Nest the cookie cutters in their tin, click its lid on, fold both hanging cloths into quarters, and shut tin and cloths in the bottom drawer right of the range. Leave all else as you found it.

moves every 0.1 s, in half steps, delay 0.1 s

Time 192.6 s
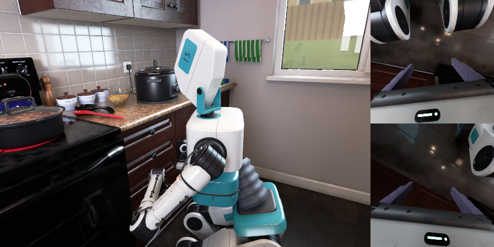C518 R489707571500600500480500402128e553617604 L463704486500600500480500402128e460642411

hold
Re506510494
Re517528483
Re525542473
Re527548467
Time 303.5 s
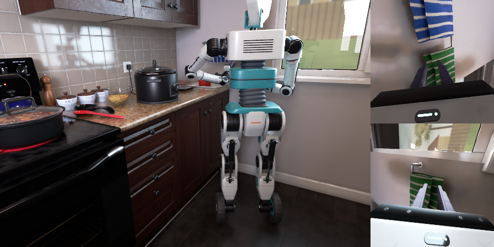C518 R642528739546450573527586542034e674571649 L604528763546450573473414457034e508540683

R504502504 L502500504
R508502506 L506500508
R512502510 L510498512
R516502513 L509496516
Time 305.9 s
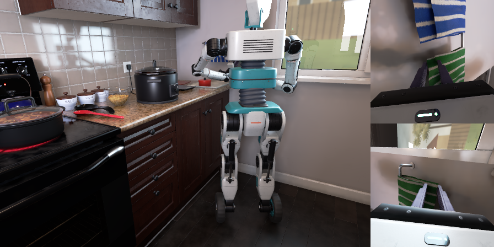C518 R654525754546450573527587542034e680567656 L614524778546450573473413458034e521537691

R500500500500500500494 L500500500500500500494
hold
hold
hold
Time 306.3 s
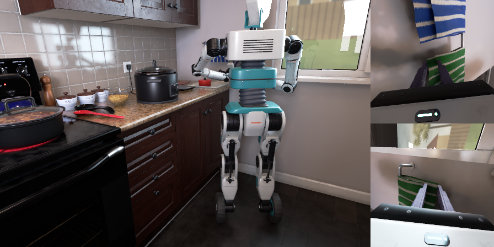C518 R654525754546450573527587542034e680567656 L614524778546450573473413458034e521537691

hold
R500500500500500500496
L500500500500500500495
hold
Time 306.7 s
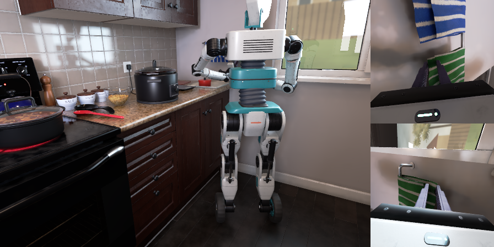C518 R654525754546450573527587542024e680567656 L614524778546450573473413458024e521537691

hold
hold
R500500500500500500494 L500500500500500500494
L500502500
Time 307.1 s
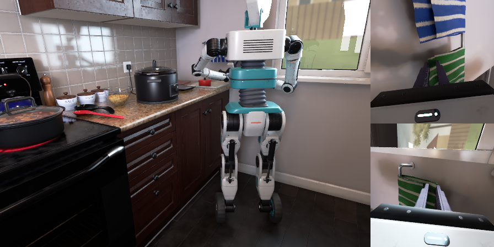C518 R654525754546450573527587542018e680567656 L614524778546450573473413458018e521537691

R500500500500500500494 L500504500500500500494
L500506500
R500500500500500500496 L500504500500500500496
L500502500
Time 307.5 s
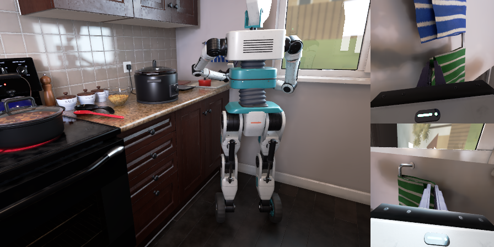C518 R654525754546450573527587542005e680567656 L614525778546450573473413458011e521537691

R500500500500500500497
hold
L500500500500500500496
hold
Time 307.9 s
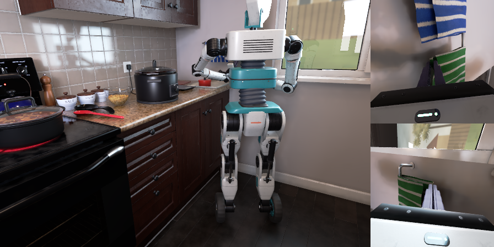C518 R654525754546450573527587542002e680567656 L614525778546450573473413458011e521537691

hold
R500500500500500500504
hold
hold
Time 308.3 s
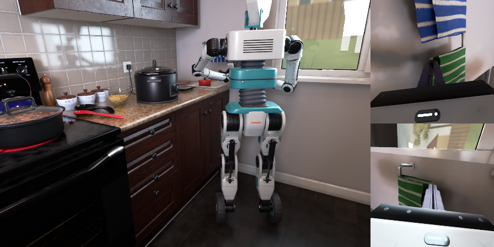C518 R654525754546450573527587542002e680567656 L614525778546450573473413458011e521537691

hold
hold
hold
hold
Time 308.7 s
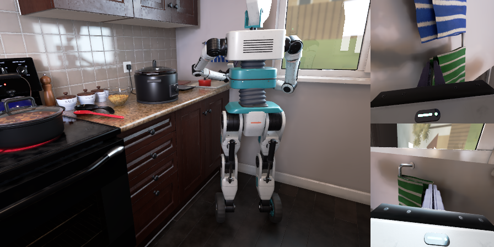C518 R654525754546450573527587542002e680567656 L614525778546450573473413458011e521537691

hold
hold
hold
hold
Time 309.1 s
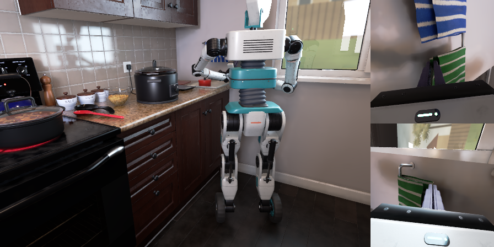C518 R654525754546450573527587542002e680567656 L614525778546450573473413458011e521537691

hold
hold
R500504498498500502500 L498506498498500502500
R498510496496500504500 L498512496494500504500
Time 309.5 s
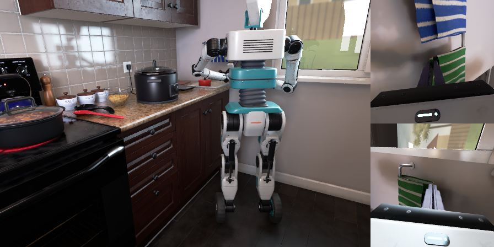C518 R654526754546450573527587542002e680567656 L614525778546450573473413458011e521537691

R498516492492500506500 L496516494492498504500
R496520492490498506500 L496520492490498506500
R496522492488498508500 L496524490488498508500
R496524490488498508500 L496524490488498508500
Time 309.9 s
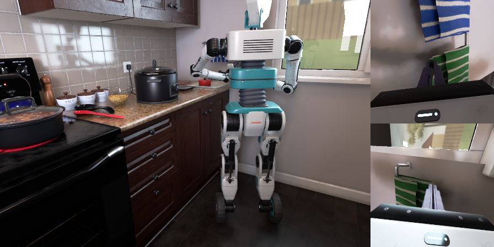C518 R653529752548457577523590536002e679568654 L613529776547457577477410464011e518538690

R494526490488498508500 L496526490488498508500
R494526490488498508500 L494528488488500508500
R496526490486500507500 L496526488488500508500
R496524490488500508500 L494524490488498508500
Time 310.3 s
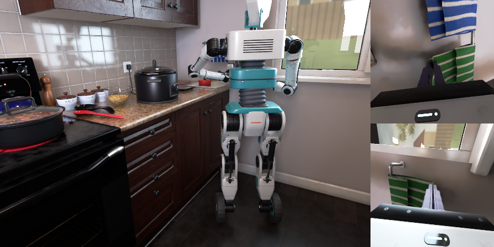C518 R652536750549469582516595526002e677571649 L612536773549469582484405474011e513539687

R496522490490498508500 L496524490488498508500
R498520492490498506500 L496522492490500506500
R498516494492500504500 L498516494492500504500
R498510496496500504500 L498510494494500504500
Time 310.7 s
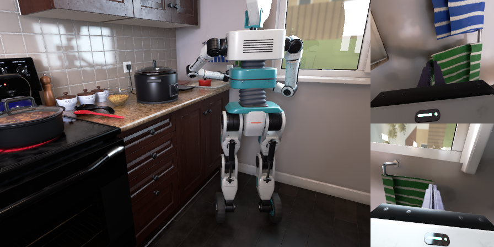C518 R651540748549478584512597519002e676572646 L611540772549478584489402481011e510538686

Re502500504
R500500500 Le500494504
R500500502498500500500
hold
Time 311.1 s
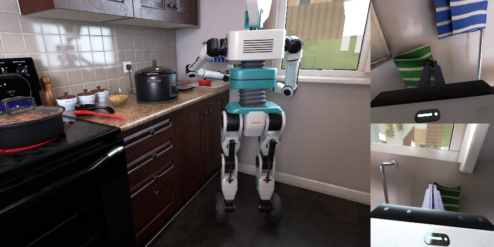C518 R651541748550479584511598518002e676572647 L611541771550480584490402483010e510538686

R500500500500500500500 L500500500
hold
hold
hold
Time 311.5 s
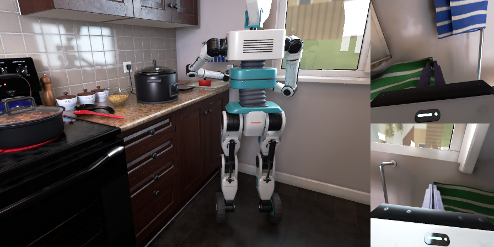C518 R651541748550479584511598518002e676572647 L611541771550480584490402483011e510538686

hold
hold
hold
hold
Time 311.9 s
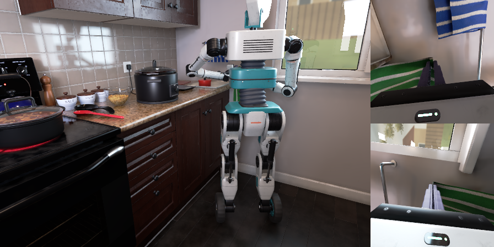C518 R651541748550479584511598518002e676572647 L611541771550480584490402483011e510538686

hold
hold
hold
hold
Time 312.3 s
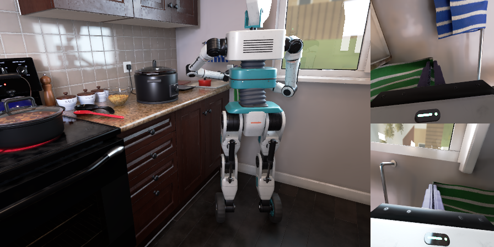C518 R651541748550479584511598518002e676572647 L611541771550480584490402483011e510538686

hold
hold
hold
hold
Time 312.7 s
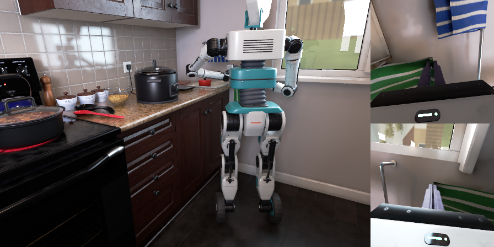C518 R651541748550479584511598518002e676572647 L611541771550480584490402483011e510538686

hold
hold
hold
hold
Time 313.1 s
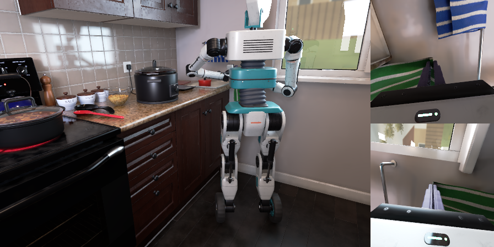C518 R651541748550479584511598518002e676572647 L611541771550480584490402482011e510538686

hold
hold
hold
hold
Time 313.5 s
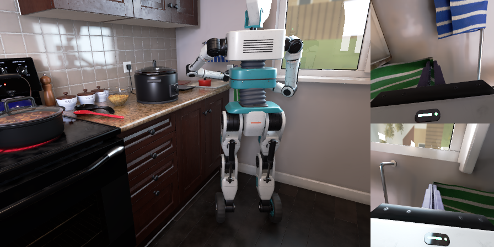C518 R651541748550479584511598518002e676572647 L611541771550480584490402482011e510538686

hold
hold
hold
hold
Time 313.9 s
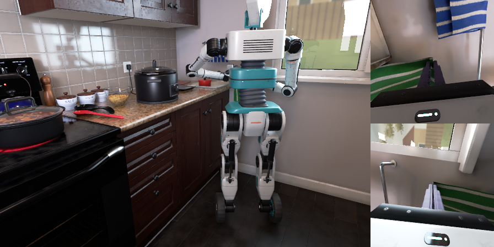C518 R651541748550479584511598518002e676572647 L611541771550480584490402482011e510538686

hold
hold
hold
hold
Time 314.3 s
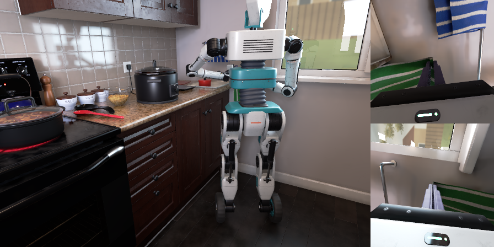C518 R651541748550479584511598518002e676572647 L611541771550480584490402482011e510538686

hold
hold
hold
hold
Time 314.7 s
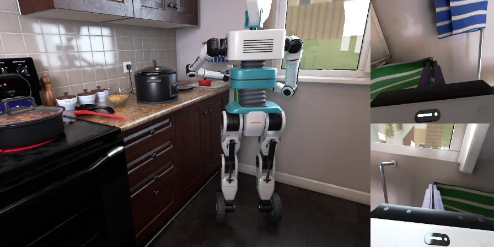C518 R651541748550479584511598518002e676572647 L611541771550480584490402482011e510538686

hold
hold
hold
hold
